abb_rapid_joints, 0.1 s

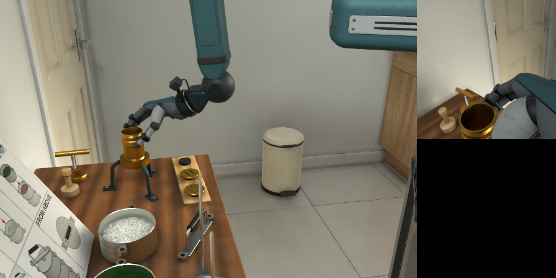R joints -11 76 111 -66 62, 577 138 985, 43 62 -65, 83 -56 1, 47, tips 15 15 124, 24 76 125, 6 77 125. Torso joints 935. Base. Camera 61 868 1371, 37 -83 -41, -92 -39 -3
MoveAbsJ [-11.0,75.8,110.7,-65.6,62.1], vmax, fine, tool0;
g_MoveTo 47.0;
Set_thumb [14.8,14.6,124.2];
Set_index [24.0,76.1,125.4];
Set_middle [6.3,77.0,125.0];
Set_torso [935.1];
Set_base [0.0,0.0,0.0];

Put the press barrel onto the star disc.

MoveAbsJ [-11.0,75.9,110.6,-65.6,62.1], vmax, fine, tool0;
g_MoveTo 52.0;
Set_thumb [15.2,11.1,124.3];
Set_index [24.1,79.4,125.5];
Set_middle [6.3,80.3,125.4];
